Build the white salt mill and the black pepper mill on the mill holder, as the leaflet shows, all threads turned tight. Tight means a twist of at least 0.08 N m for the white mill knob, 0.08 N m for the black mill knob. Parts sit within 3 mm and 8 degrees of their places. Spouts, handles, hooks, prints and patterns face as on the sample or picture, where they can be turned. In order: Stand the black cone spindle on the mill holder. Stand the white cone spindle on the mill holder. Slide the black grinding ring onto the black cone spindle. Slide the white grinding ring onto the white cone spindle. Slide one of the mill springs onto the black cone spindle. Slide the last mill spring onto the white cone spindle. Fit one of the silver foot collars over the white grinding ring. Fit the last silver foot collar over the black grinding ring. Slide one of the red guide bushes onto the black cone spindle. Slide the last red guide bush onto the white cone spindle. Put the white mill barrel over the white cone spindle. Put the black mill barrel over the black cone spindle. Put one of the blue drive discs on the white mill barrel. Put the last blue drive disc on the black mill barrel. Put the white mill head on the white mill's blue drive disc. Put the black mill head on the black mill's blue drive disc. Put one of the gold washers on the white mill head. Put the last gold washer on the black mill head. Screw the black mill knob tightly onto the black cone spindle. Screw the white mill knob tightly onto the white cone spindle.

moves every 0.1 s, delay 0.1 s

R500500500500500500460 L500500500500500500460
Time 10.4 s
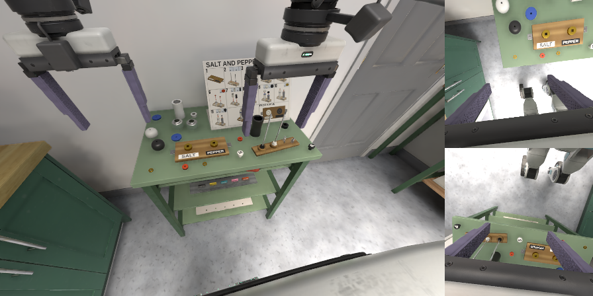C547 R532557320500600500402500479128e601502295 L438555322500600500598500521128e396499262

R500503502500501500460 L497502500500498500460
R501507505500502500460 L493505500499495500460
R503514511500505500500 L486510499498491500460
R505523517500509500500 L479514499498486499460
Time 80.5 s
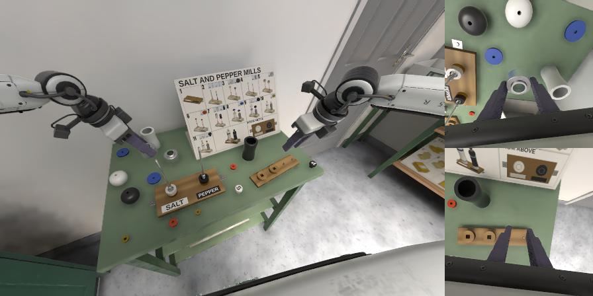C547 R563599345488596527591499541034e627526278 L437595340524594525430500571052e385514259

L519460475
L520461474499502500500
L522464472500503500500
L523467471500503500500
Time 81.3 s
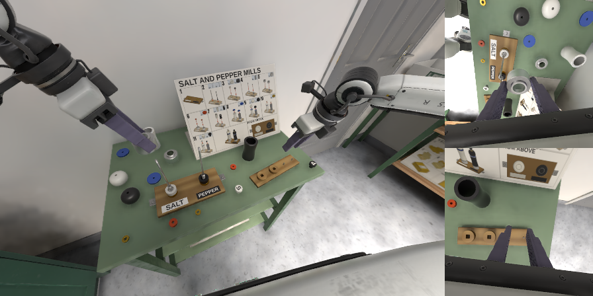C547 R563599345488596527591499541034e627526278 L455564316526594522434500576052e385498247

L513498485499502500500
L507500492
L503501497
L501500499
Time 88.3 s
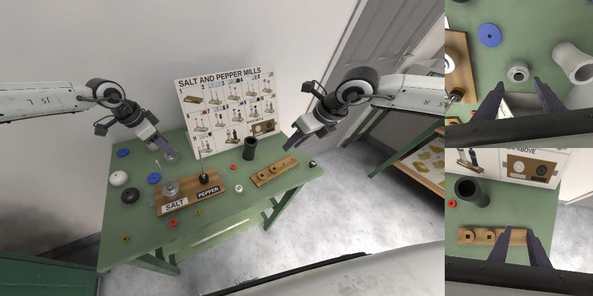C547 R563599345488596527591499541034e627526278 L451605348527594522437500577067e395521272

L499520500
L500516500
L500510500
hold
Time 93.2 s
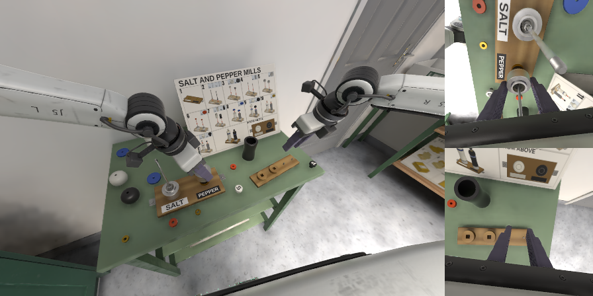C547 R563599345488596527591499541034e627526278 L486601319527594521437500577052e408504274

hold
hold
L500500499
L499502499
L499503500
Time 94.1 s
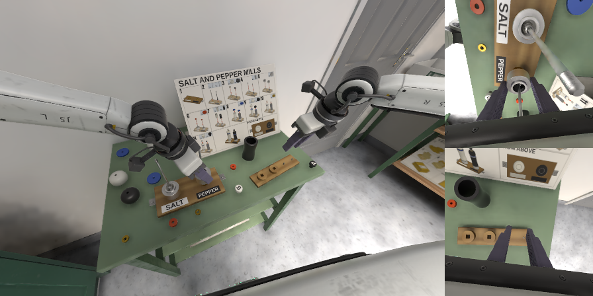C547 R563599345488596527591499541034e627526278 L486605319527594521437500577052e409505275

L500505500
L501505500
L501505500
L500505500
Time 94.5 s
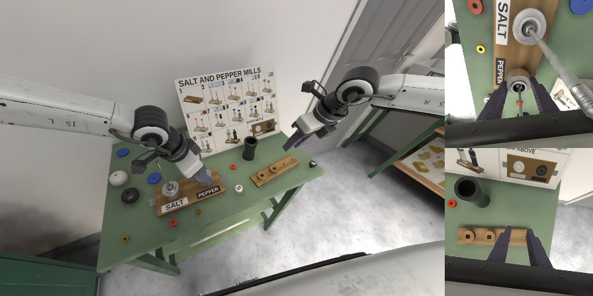C547 R563599345488596527591499541034e627526278 L486607319527594522437500577052e409506276

L500504500
L500505500
L500505500
L500504500
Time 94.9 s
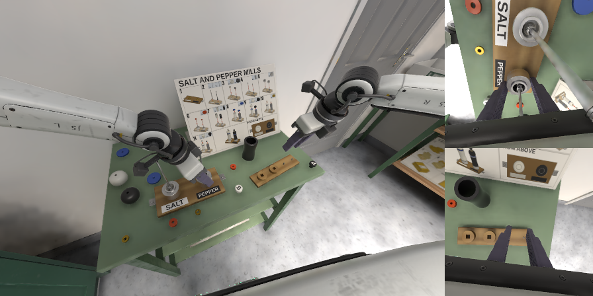C547 R563599345488596527591499541034e627526278 L486609319527594522437500577052e410508277

hold
hold
L499501500500500500523
hold
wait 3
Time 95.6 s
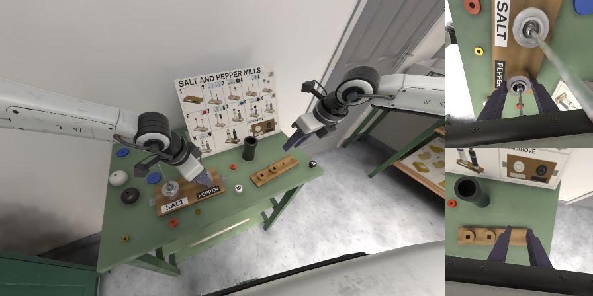C547 R563599345488596527591499541034e627526278 L486610319527594522437500577052e410508277

hold
hold
hold
L501494500e501494498
L502486499500501500500
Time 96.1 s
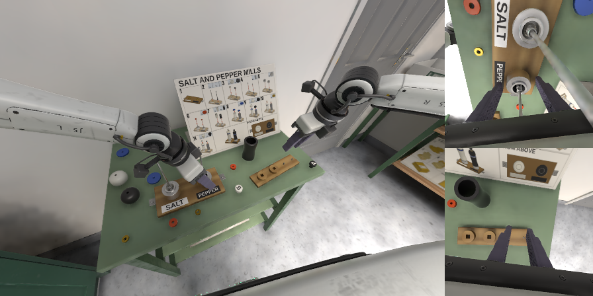C547 R563599345488596527591499541034e627526278 L486610319527594521437500577075e410508277

L505476500500503500500
L509470503500505500500
L517472510499506501500
L524480515498507503463
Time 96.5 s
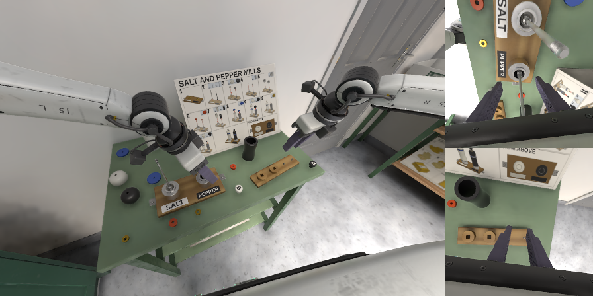C547 R563599345488596527591499541034e627526278 L489601320528594521440500580075e410505275

L532494520497507504500
L536507524497507505500
L535519523497508506500
L531526521498507505500
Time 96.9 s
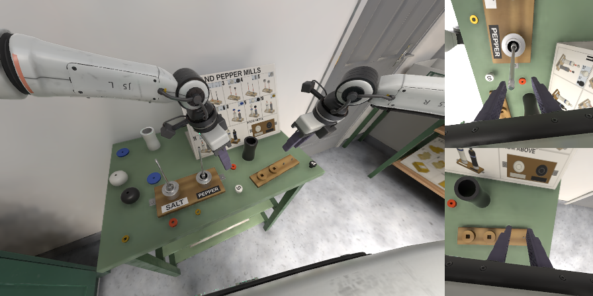C547 R563599345489596527591499541034e627526278 L504598329523597512451501587046e424509283

L524528516499505504500
L515526512499504504500
L507519508500503503500
L503512505500502502500
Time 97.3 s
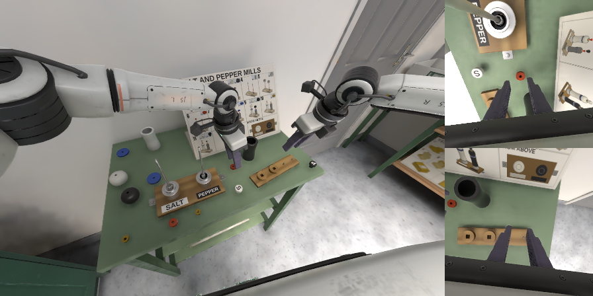C547 R563599345489596527591499541034e627526278 L513610335517598507458501591038e442521289

L501505503
hold
hold
hold
L499506501
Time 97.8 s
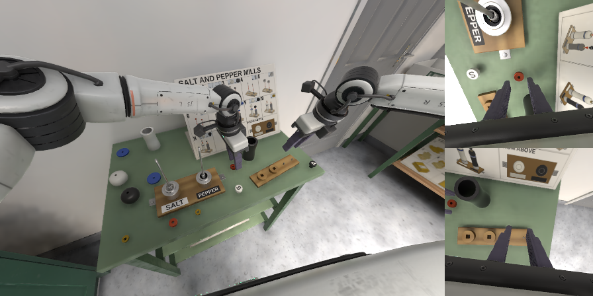C547 R563599345488596527591499541034e627526278 L513612336516598507459500591038e445523289

L499511501
L499512500
L499510500
L500506500
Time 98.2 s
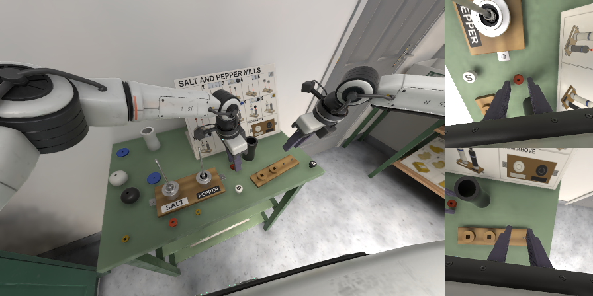C547 R563599345488596527591499541034e627526278 L513615336516598507459500591038e445525289

hold
hold
L500500500501500500477
hold
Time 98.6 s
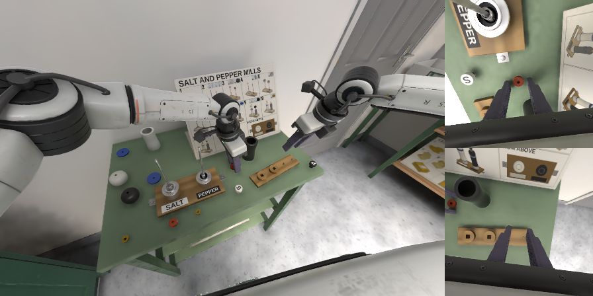C547 R563599345488596527591499541034e627526278 L513617337516598507459500591038e445526290

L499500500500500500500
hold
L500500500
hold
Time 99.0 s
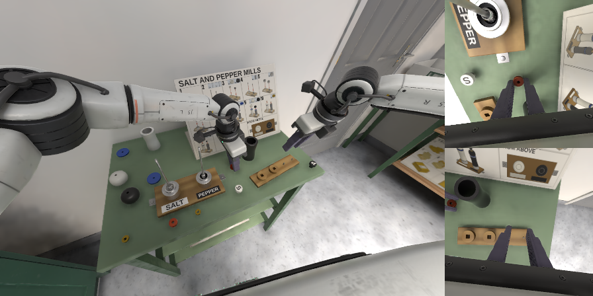C547 R563599345488596527591499541034e627526278 L513617336516598507459500591022e444526290

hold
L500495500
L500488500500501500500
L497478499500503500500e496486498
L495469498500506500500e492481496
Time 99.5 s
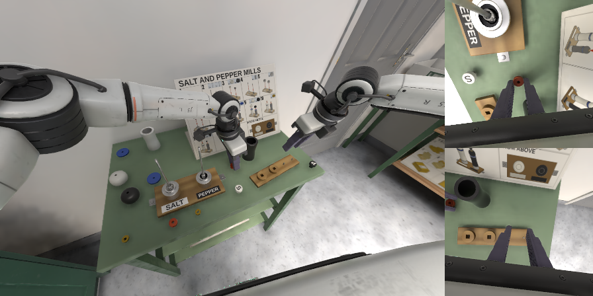C547 R563599345488596527591499541034e627526278 L513614336516598507459500591022e444525289

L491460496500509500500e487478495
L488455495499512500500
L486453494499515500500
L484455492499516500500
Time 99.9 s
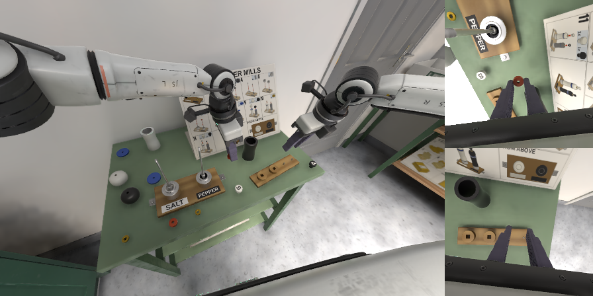C547 R563599345488596527591499541034e627526278 L509598335517598506472500596023e439516287

L481457491500516500500
L480459490500516500500
L479464489499517501500
L478470486499517501500
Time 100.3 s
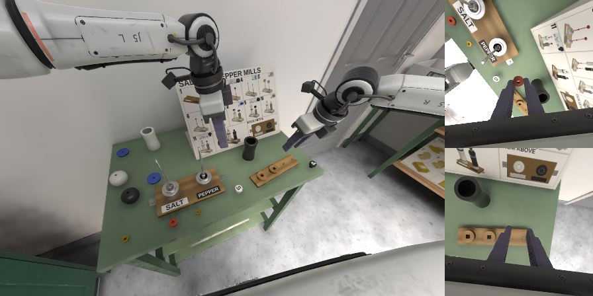C547 R563599345488596527591499541034e627526278 L501578331518598502496499600022e430508284

L475477484500517500500
L474484483500517500500
L476492483499515500500e479496491
L480500485499511501500
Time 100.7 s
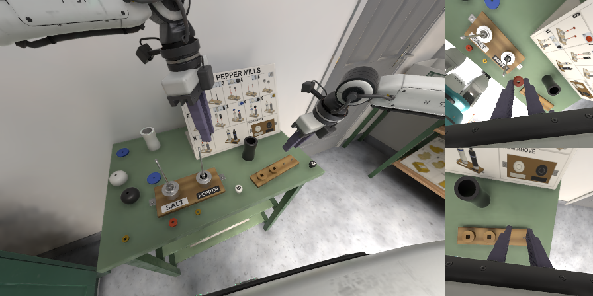C547 R563599345488596527591500541034e627526278 L492568325518598497520499598022e420505280

L485503489499507501500
L491503493499505500500
L496502497
hold
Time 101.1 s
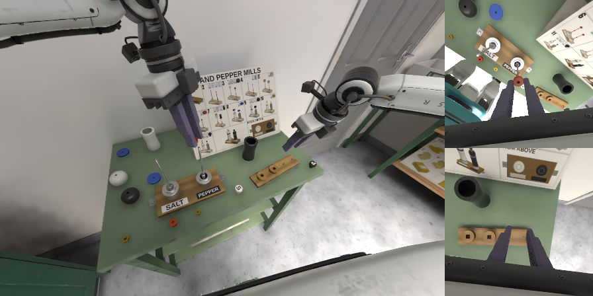C547 R563599345488596527591499541034e627526278 L484568319517598494535500594022e414505277

hold
L501501500
L502501500
L503501499
L504501499
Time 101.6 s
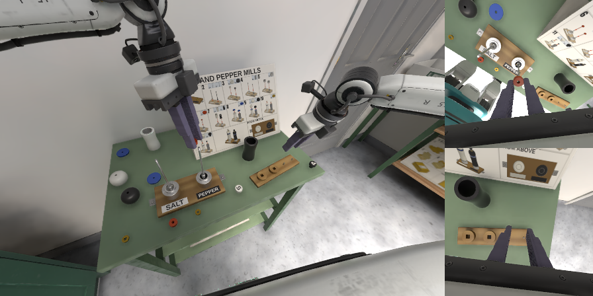C547 R563599345488596527591499541034e627526278 L484568319517598493536500593022e414505277

L505502498
L505502498
L504502498
L504502498
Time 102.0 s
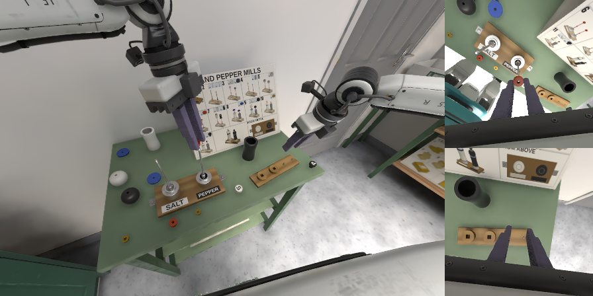C547 R563599345488596527591499541034e627526278 L485569319517598493535500594022e414505277

L504502499
L503503499
L501504500
L500504500
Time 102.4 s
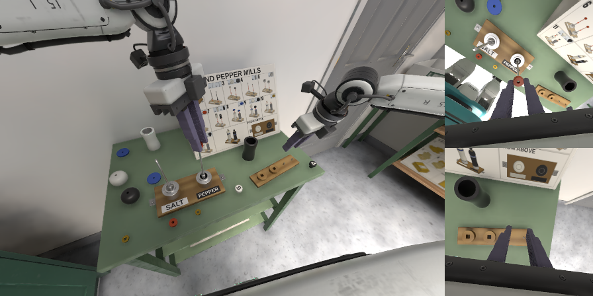C547 R563599345488596527591499541034e627526278 L487570318517598493536500593022e415505278

L500504500
hold
hold
hold
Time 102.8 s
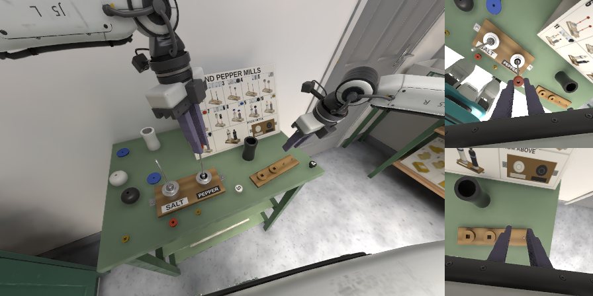C547 R563599345488596527591499541034e627526278 L487571318517598493536500593022e415506278

L500506500
L500514500
L499525500
L499535500
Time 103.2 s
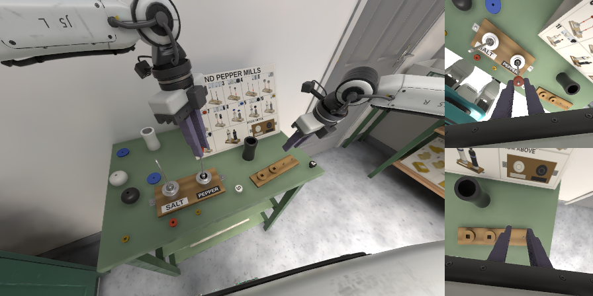C547 R563599345488596527591499541034e627526278 L487576318517598493535500593022e415507279

L500541500
L500542500e500517506
L501538500e500513504
L500531500
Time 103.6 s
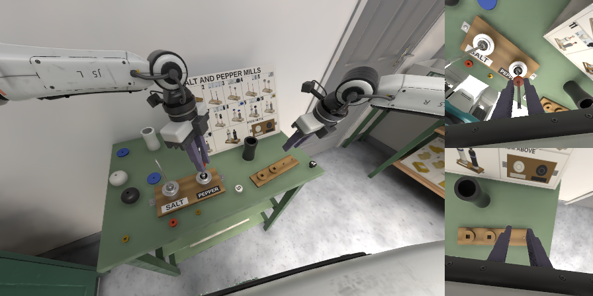C547 R563599345488596527591499541034e627526278 L487594318517598493536501593022e414515281

L500522500
L500513500
L500506500
hold
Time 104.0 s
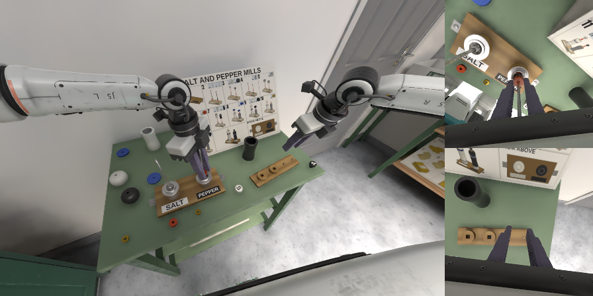C547 R563599345488596527591499541034e627526278 L487602318517598493536500593022e414519283

hold
L500500500500500500524
hold
hold
hold
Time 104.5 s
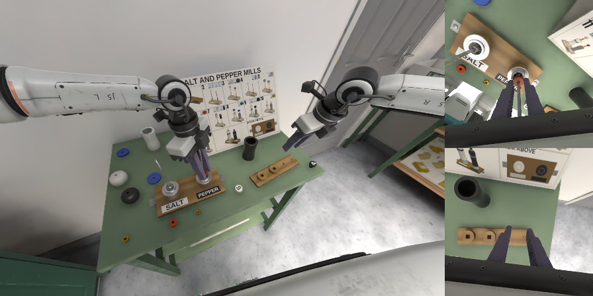C547 R563599345488596527591499541034e627526278 L487602318517598493536500593022e414519283

hold
hold
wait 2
L504498498501501501500
L509495496501503502500
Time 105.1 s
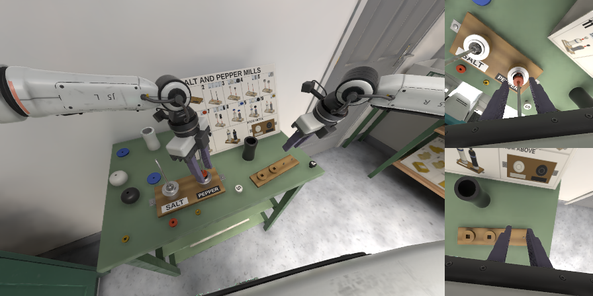C547 R563599345488596527591499541034e627526278 L487602318517598493536500593046e414519283

L514491491501505503500
L516489485502508504500
L508490480502509504500
L498493476502510503492
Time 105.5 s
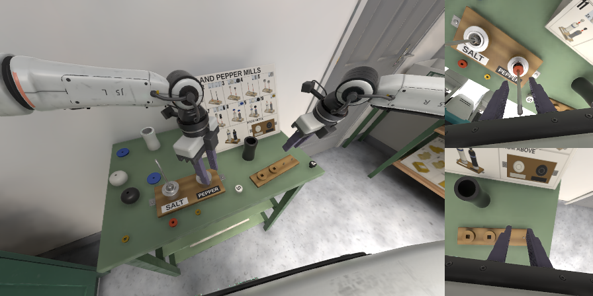C547 R563599345489596527591499541034e627526278 L493599314512599495543500590046e419516283

L485500472502512503500
L474507469501513503500
L467513469501513503500
L464518471502512503500e473499486
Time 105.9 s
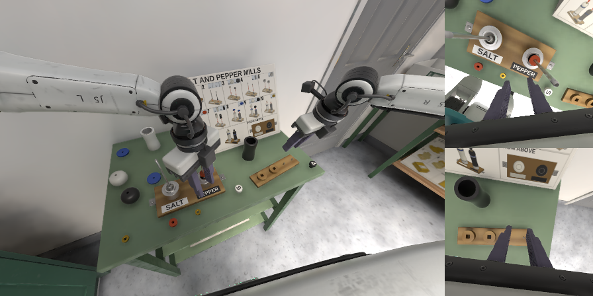C547 R563599345488596527591500541034e627526278 L487598302506600496558499581038e414513280

L466521474502512503500
L469521477501511503500
L474518481500509502500
L480515486501507501500
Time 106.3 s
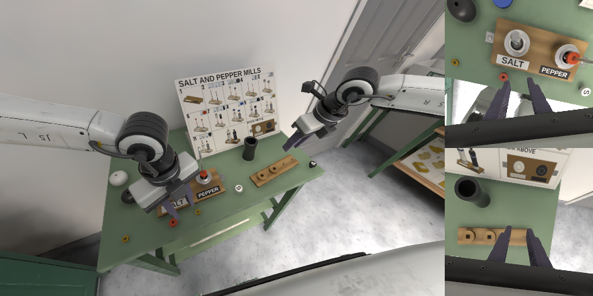C547 R563599345488596527591500541034e627526278 L472607290502600499572499569038e402514274

L487511491501504501500
L493506495500503501500
L497503498
hold
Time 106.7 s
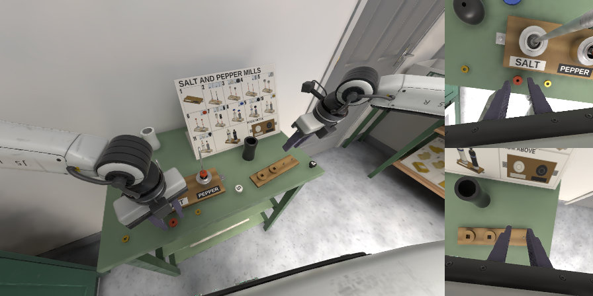C547 R563599345488596527591499541034e627526278 L466612285501600500577499563038e397516272

L500500500
hold
L500501500
L500505500
L500510500
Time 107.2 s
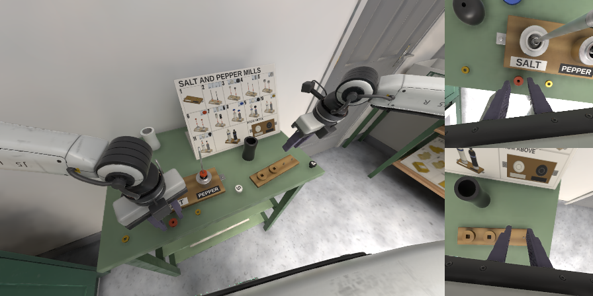C547 R563599345488596527591499541034e627526278 L465613285501600500578500563038e397516272

L499512501
L499510501
L500505500
hold
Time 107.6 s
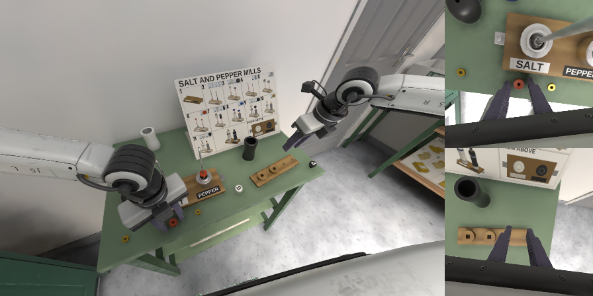C547 R563599345488596527591499541034e627526278 L465617285501600500577500563038e397519273

L500500500500500501500
L500500500500500501477
L500500500
hold
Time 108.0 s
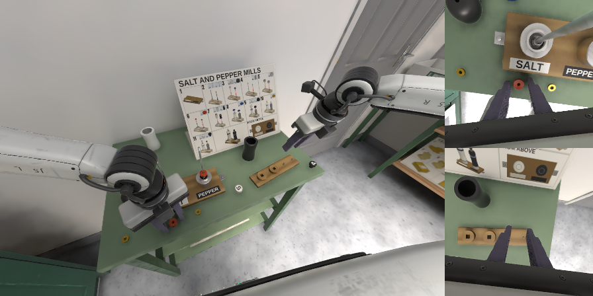C547 R563599345488596527591499541034e627526278 L465617285500600500577500563038e398519273

hold
hold
hold
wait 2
L500495500e499494498
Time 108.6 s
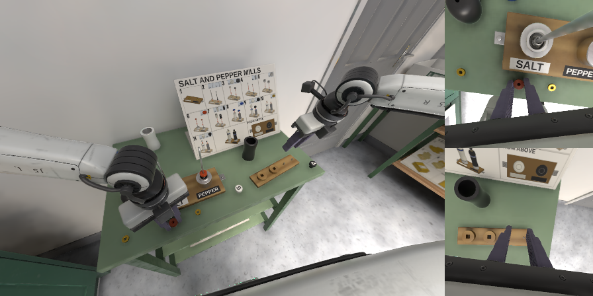C547 R563599345488596527591499541034e627526278 L465617285500600500577500563023e398519273

L500487500e499490496
L500476501e497485493
L501465503
L501456507
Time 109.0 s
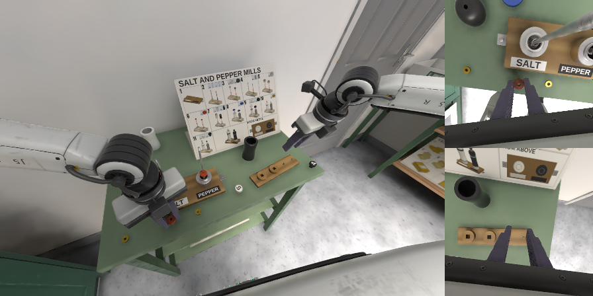C547 R563599345488596527591499541034e627526278 L465609286500600500577500563023e397515271

L501451510
L501450513
L501450517e503480491
L500452521e505481493
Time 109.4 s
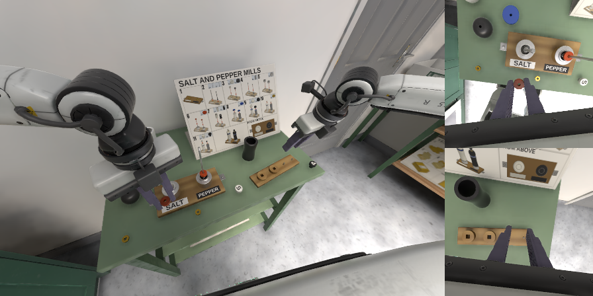C547 R563599345488596527591499541034e627526278 L466588291500600500577500563023e396506267

L499455524e507485496
L495464527e506491499
L491474528e504496501
L486486526e501500501
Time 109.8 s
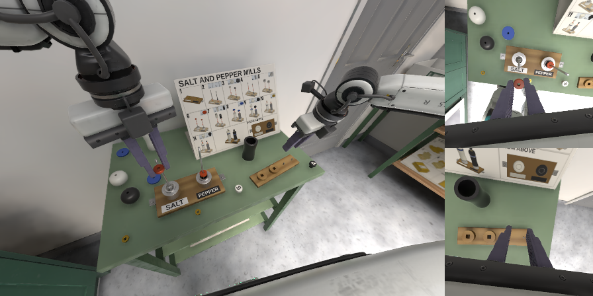C547 R563599345489596527591499541034e627526278 L465571300500600499577501563023e399500265

L484497522
L487503516
L492503509
L496502504
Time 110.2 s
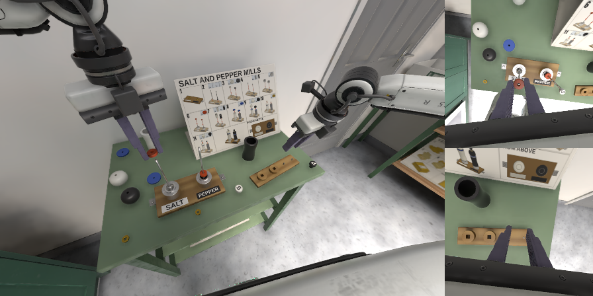C547 R563599345489596527591499541034e627526278 L459568310500600499577501563023e399501265

hold
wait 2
L501500499
L502501497
L503502496
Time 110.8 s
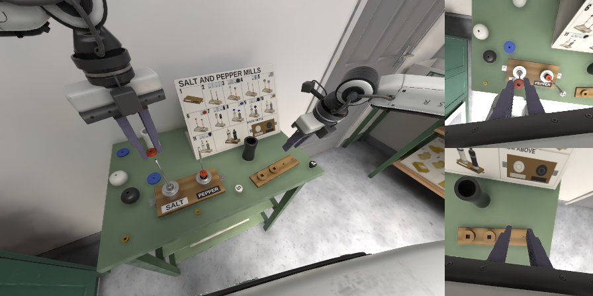C547 R563599345488596527591499541034e627526278 L458568311500600500577501563023e398501265

L503502496
L504502496
L504502496
L503502497
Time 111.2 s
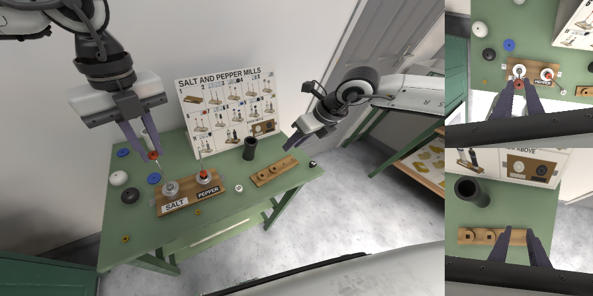C547 R563599345488596527591499541034e627526278 L459569309500600500577500563023e398501265

L501504498
L501505499
L500505500
L500504500
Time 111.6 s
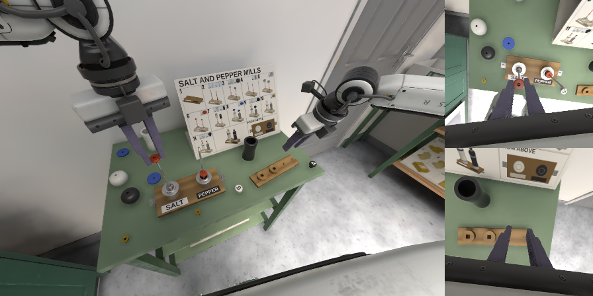C547 R563599345488596527591499541034e627526278 L460570308500600500577501563023e398502266

hold
hold
hold
L500506500
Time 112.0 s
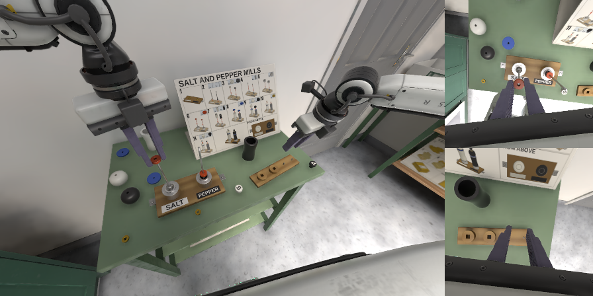C547 R563599345488596527591499541034e627526278 L460572308500600500577501563023e398502266

L500513500
L500525500
L500535500e498512505
L500541500e498514506
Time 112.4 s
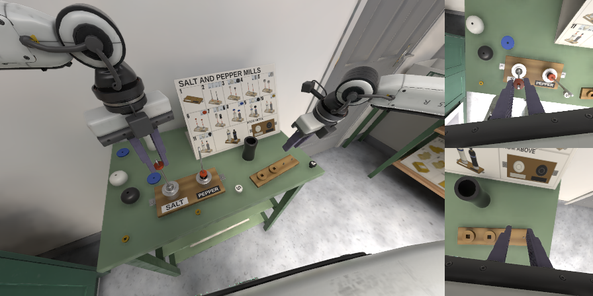C547 R563599345488596527591499541034e627526278 L460578308500600500577501563023e398505267

L500542500e498516507
L500538500e499516507
L500532500e499514506
L500522500e500509504
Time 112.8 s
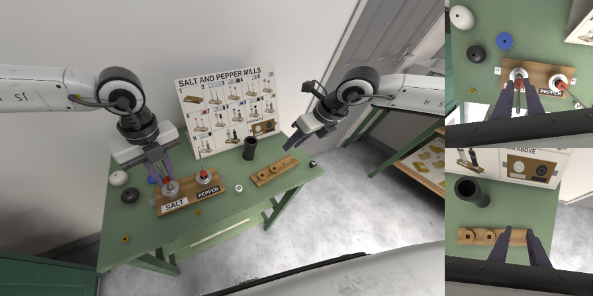C547 R563599345488596527591499541034e627526278 L460597308500600499577501563023e398511270

L500513500
L500505500
hold
hold
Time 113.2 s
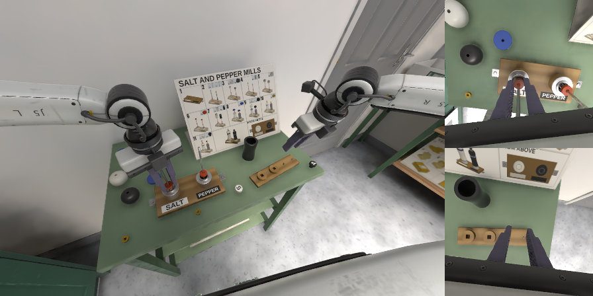C547 R563599345488596527591499541034e627526278 L460602308500600500577500563023e398514272

hold
L500500500500500500523
hold
hold
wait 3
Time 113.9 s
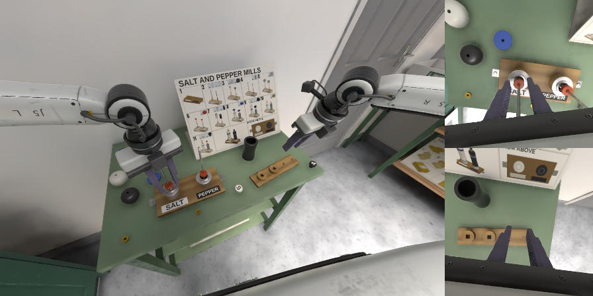C547 R563599345488596527591499541034e627526278 L460602308500600500577500563046e398514272

hold
hold
L497499505501500500500
L492497511
L486495520502500502500
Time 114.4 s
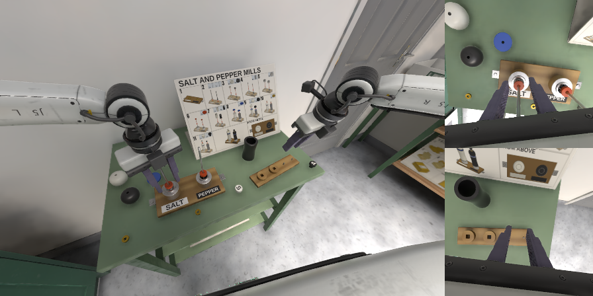C547 R563599345488596527591499541034e627526278 L459602309500600501578500563046e398515272

L480493530503500503500
L476491539504500503500
L474489544504500503519
L474489546505500504500e509498506
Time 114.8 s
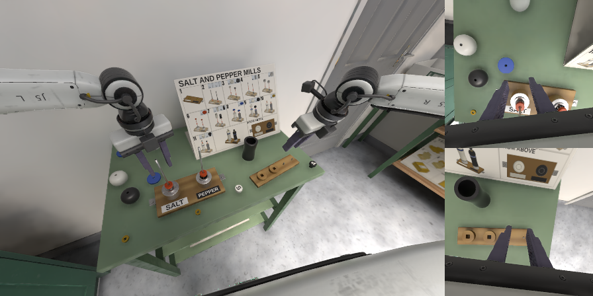C547 R563599345488596527591499541034e627526278 L450599324496600505577500563046e397515272

L474490547505500504500e510499507
L474490547504500503500e512502509
L473491546504500503500
L474493545504500503500
